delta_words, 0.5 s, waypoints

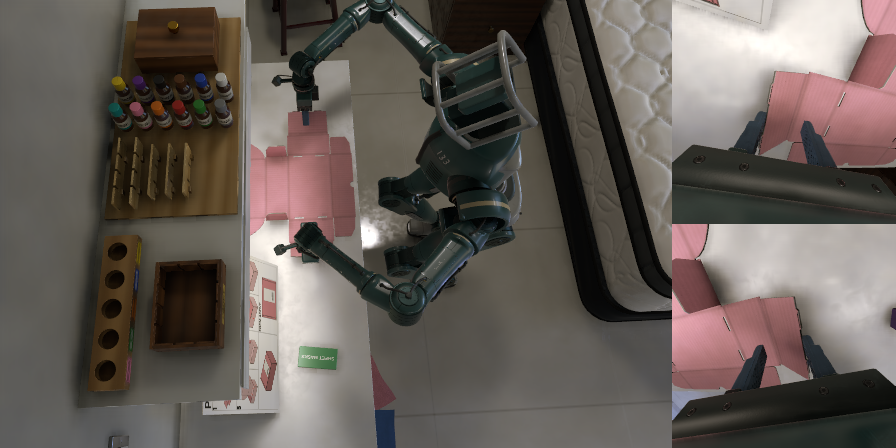R -84 1449 931, 1 98 -19, -5 19 98, 51. L -59 1450 476, -1 98 20, -6 -20 98, 50. Base. Camera 1514, 1 93 35, 100 -1 0

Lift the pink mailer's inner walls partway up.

R up 2 away 1 tipnear 11 close 1 L up 3 tipaway 11 close 1 B500500500
